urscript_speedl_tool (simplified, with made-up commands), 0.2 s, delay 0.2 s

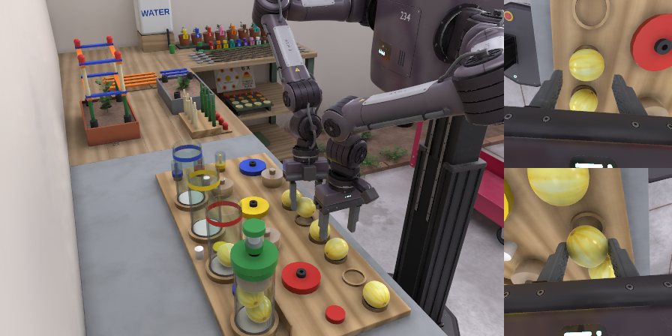R 137 656 960, 2 97 -26, 99 1 12, 52. L 193 628 816, 0 100 0, -93 0 -37, 64. Base. Camera 727, 0 49 87, 100 1 0

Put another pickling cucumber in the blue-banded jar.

right: speedl(in_tool([-0.016, -0.077, -0.196, 0.05, 0.00, 0.11]), a=5)
right: rq_move(140)
left: speedl(in_tool([0.000, 0.000, 0.000, 0.00, 0.00, 0.00]), a=5)
left: rq_move(106)
set_base([0.000, 0.000, 0.00])
